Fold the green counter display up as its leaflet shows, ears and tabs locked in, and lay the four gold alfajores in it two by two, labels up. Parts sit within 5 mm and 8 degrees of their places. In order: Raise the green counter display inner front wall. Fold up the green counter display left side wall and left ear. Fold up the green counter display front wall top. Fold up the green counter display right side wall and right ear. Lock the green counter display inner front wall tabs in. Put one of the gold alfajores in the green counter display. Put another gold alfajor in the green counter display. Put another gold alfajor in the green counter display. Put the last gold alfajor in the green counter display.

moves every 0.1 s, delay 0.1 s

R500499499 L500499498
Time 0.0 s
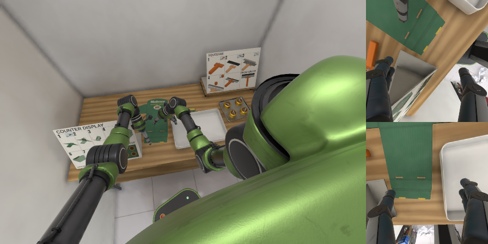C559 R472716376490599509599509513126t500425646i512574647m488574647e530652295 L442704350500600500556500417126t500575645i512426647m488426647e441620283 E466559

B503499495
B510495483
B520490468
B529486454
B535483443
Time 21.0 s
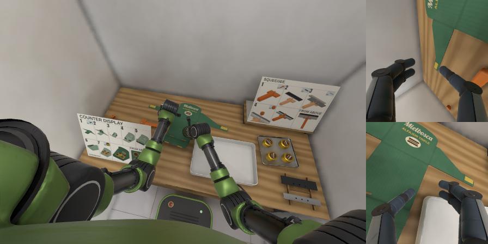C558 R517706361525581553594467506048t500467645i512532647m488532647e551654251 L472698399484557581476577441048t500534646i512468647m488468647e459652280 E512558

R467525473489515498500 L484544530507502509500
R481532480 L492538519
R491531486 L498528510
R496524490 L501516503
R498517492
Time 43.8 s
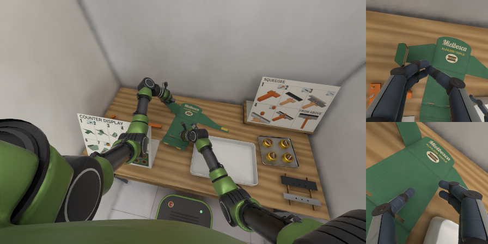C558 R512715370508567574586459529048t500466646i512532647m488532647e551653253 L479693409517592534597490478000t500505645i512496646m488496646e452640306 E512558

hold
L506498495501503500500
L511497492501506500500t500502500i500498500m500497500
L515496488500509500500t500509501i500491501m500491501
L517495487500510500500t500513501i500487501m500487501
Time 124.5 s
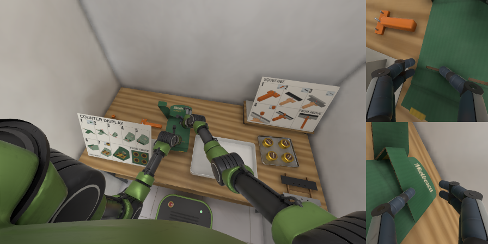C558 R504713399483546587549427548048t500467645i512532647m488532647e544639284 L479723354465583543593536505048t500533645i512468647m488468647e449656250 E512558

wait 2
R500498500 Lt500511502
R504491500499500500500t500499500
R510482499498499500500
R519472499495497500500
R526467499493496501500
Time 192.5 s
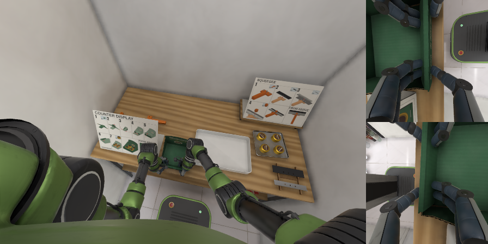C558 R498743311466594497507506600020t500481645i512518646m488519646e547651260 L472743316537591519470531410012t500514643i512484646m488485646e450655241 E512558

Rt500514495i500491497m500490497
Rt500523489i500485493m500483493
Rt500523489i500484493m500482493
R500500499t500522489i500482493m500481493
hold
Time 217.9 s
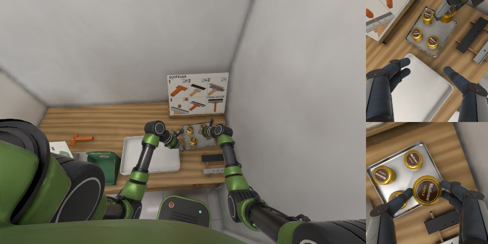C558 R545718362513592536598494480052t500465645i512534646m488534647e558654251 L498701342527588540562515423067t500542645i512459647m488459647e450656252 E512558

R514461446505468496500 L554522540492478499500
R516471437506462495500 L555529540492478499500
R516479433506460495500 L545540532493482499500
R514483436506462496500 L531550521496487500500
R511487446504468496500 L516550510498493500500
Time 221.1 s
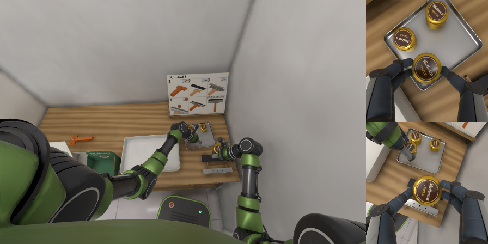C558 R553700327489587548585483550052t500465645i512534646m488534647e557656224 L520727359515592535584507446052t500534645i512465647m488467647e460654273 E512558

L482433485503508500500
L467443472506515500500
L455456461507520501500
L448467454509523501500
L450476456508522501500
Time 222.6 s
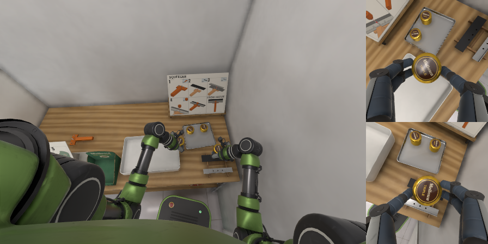C558 R553700327489587548585483550052t500465645i512534646m488534647e557656224 L496700338529587540558518420052t500534645i512465647m488467647e448656246 E512558

B493518505
B490526507
B486532509
B484538510
B482544512
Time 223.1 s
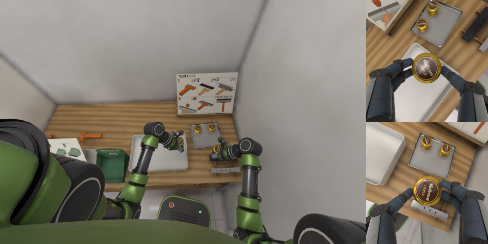C558 R552700326489587548585483550052t500465645i512534646m488534647e558656224 L495700338529587540558518420052t500534645i512465647m488467647e450656246 E512558

B479550513
B477554515
B476557516
B475560517
B473563517
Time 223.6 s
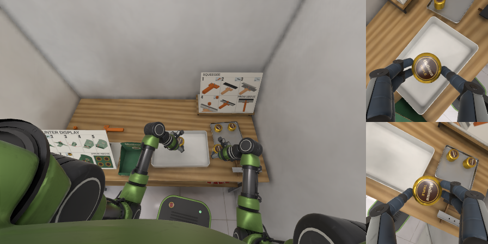C558 R553700327489587548585483550052t500465645i512534646m488534647e557656224 L496700338529587540558518420052t500534645i512465647m488467647e448656246 E512558

R499499499 B473564517
B473564518
B473564518
B473563517
B474561517
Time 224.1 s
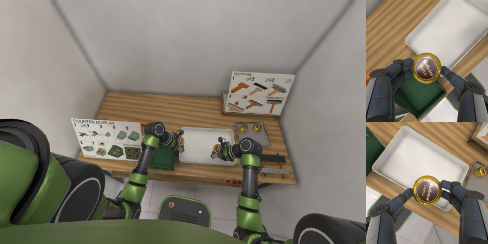C558 R553700327489587548585483550052t500465645i512534646m488534647e558656224 L496700338529587540558518420052t500534645i512465647m488467647e449656246 E512558

B475558516
B477555515
B479550514
B481545512
B484539510
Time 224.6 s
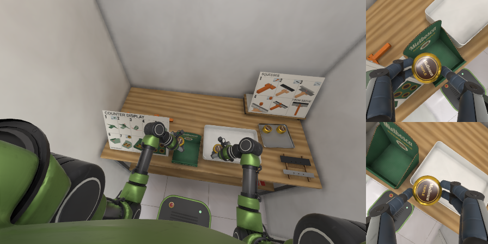C558 R554700327489587548585482550052t500465645i512534646m488534647e559656224 L496700339529587540558517420052t500534645i512465647m488467647e450656247 E512558

B487533509
B489526508
B492519505
B495512503
hold
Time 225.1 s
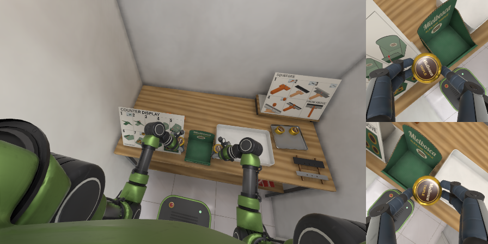C558 R554700327489587548585482550052t500465645i512534646m488534647e559656225 L497700339529587540558517420052t500534645i512465647m488467647e451656247 E512558

hold
hold
R494504506499500500500
R483509514498500501500
R471516524496500501500
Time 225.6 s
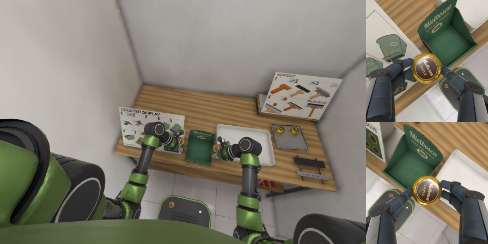C558 R552701328489587548585483550052t500465645i512534646m488534647e557656225 L496700338529587540558518420052t500534645i512465647m488467647e448656247 E512558

R462522532495500501500
R457526539494499502500
R455528542494499502500
R454530542494499502500
R456531540494500502500
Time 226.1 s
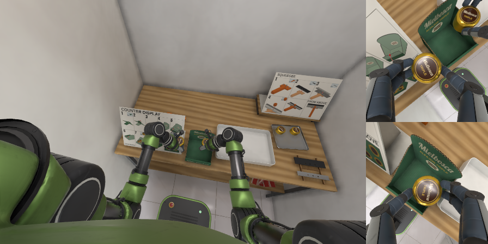C558 R536711342487590541585489552052t500465645i512534646m488534647e559656240 L496700338529587540558518420052t500534645i512465647m488467647e449656246 E512558

R463536532495500502500
R473540523
R484544512498500501500
R493544505
R498541501
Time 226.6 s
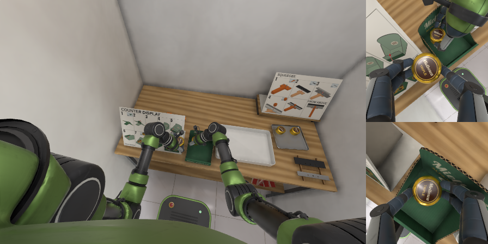C558 R524727353485593535585494553052t500465645i512534646m488534647e556652259 L496700338529587540558518420052t500534645i512465647m488467647e449656246 E512558

R500536499
R500528499
R500520498t500506500i500494499m500494499
R500511498t500502500i500498500m500498500
R500505498t500499500i500501500m500501500
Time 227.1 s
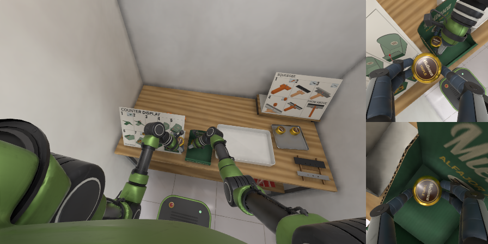C558 R523741354485593535585494553052t500465645i512534646m488534647e555649266 L496700338529587540558518420052t500534645i512465647m488467647e449656246 E512558

Rt500498500i500502500m500502500
Rt500498500i500503500m500503500
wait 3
R501498499
R501488499
R500477499
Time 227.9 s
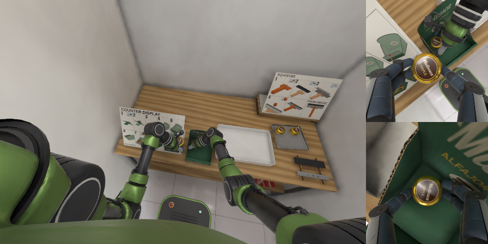C558 R524741354485593535585494553058t500462645i512537646m488537647e555649266 L496700338529587540558518420052t500534645i512465647m488467647e449656246 E512558

R500466499
R501458498t500498500i500502500m500502500
R505450495502500499500i500502500
R510444489503501499500t500496500i500504500m500504500
R519442480505502498500
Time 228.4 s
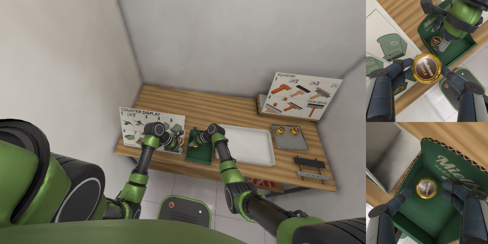C558 R524726353486592536585493552061t500460645i512539646m488538647e556653257 L496700338529587540558518420052t500534645i512465647m488467647e449656246 E512558

R527443472508503497500 L502500499
R533445466509504496500 L511504501499500500500
R536447463510504495500 L524509505498500500500
R537447463510504495500 L541516509496500501500t500492499i500509498
R537449463511504495500 L554521513495500501500
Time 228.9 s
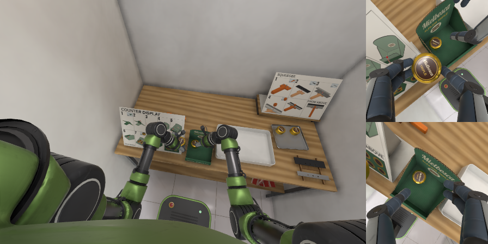C558 R536702342492588547587483547066t500458645i512541646m488541647e559656236 L500702340529587539558516420052t500534645i512465647m488467647e450656251 E512558

R536450465510504495500 L563525515494500501500
R534454467510504495500 L567527516494501501500
R528461472508504496500 L569528516494501500500
R521471478506503497500 L568529515494501500500
R512482486 L560533513495500500500
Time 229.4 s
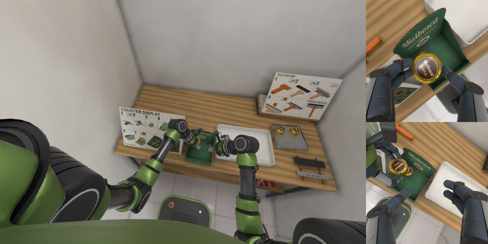C558 R550683329500581559588472539066t500458645i512541646m488541647e557656219 L526713346527591531557511419051t500535645i512466646m488467647e460654270 E512558

R506491493502501499500 L549538511496500500500
L531544507497500500500
L515547503
L504545500
L500541498
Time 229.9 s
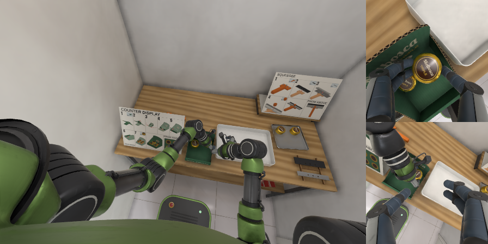C558 R552680327501580561588470538066t500458645i512541646m488541647e557655217 L542729350527593526557507418051t500535645i512466646m488467647e470650282 E512558

L499532498
L499523499t500494499i500505499m500505499
L499514499t500498500i500502500m500502500
Lt500501500i500499500m500499500
Lt500502500i500498500m500498500
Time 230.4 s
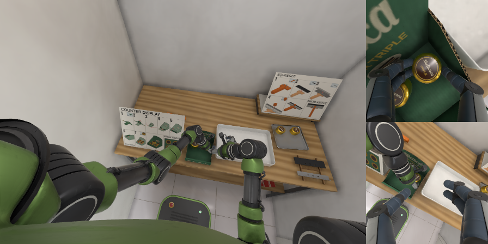C558 R552680327501580561588470538066t500458645i512541646m488541647e557655217 L543742350527593526557506418052t500535645i512465646m488467647e474647288 E512558

Lt500503500i500497500m500496500
Lm500497500
Li500498500
Li500499500m500498500
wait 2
L499497499
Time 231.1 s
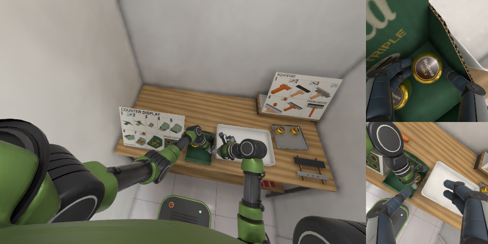C558 R552680327501580561588470538066t500458645i512541646m488541647e557655217 L543742350527593526557506418059t500539645i512462646m488463647e474647288 E512558

L499487499
L499475499
L499462499
L498454499t500502500i500499500m500498500
L490446496502499500500
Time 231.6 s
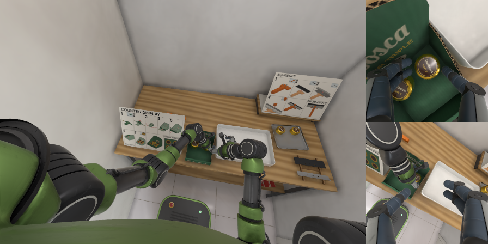C558 R552680327501580561588470538066t500458645i512541646m488541647e557655217 L542732350527593526557506418060t500539645i512462646m488462647e471649283 E512558

L479441494504499500500t500504500i500497500m500496500
L464441490507498500500m500497500
L452443488509497500500t500502500
L444446486510496500500
L442448485511496500500
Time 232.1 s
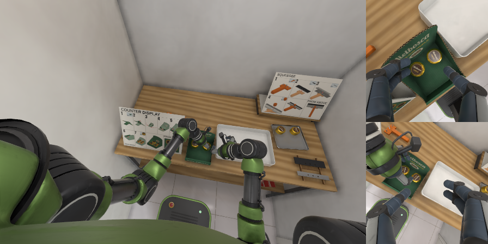C558 R552680327501580561588470538066t500458645i512541646m488541647e557655218 L528708346527590536560514421066t500542645i512459646m488459647e458655266 E512558

L441449485511496500500
L442450485511496501500
L444451485511496501500
L447454486511497501500
L455461488509497501500
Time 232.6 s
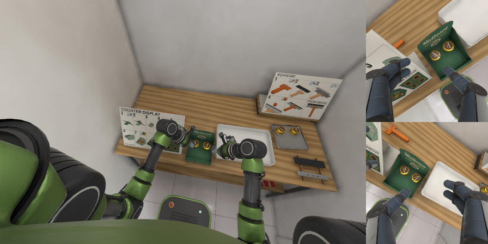C558 R552680327501580561588470538066t500458645i512541646m488541647e557655218 L507690342524584549563525427067t500542645i512459646m488459647e449656251 E512558

L465470491507498501500
L479482494
L490491497502499500500
hold
hold
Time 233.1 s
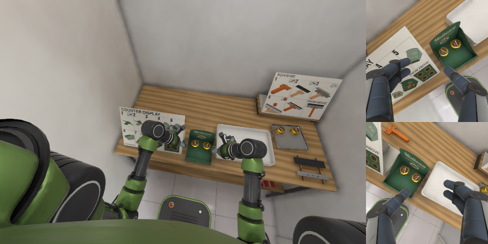C558 R552680327501580561588470538066t500458645i512541646m488541647e557655218 L496680339523580556565530430067t500542645i512459646m488459647e447655242 E512558

hold
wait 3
R499499498 L498500499
hold
hold
hold
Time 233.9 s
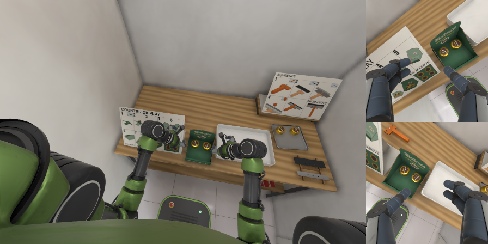C558 R552680327501580561588470538066t500458645i512541646m488541647e557655218 L496680339523580556565530430067t500542645i512459646m488459647e447655242 E512558

hold
R510500497 L509507500502503502500t500495500i500505500m500505500
R521500494 L520516501504506503500
R530500493 L534527503507510505500t500495500m500505500
R530499493 L544535505509514506500t500497500m500502500
R522500495 L550541506510516507500t500494500i500505500m500505500
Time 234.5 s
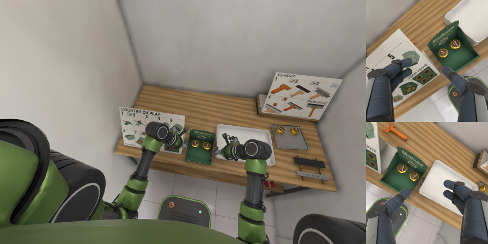C558 R558680326501580561588470538066t500458645i512541646m488541647e556655218 L501685340524578557560535428058t500538645i512463646m488463647e446656243 E512558

L553543506510517508500t500498500i500502500m500502500
R504500498 L554544506510517508500t500501500i500500501m500501500
L554544505510518508500t500502500i500499500m500499500
L554544505510518507500i500499500
L554544505511518507500
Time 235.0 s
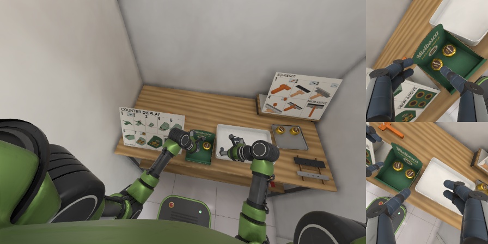C558 R563680325501580561588470538066t500458645i512541646m488541647e555655218 L523702343529573562537551423054t500536645i512465647m488465647e449656252 E512558

L552544506510517507500
R500499499 L549544505509516507500
L538543504507512506500
L526542502505509504500
L513539501
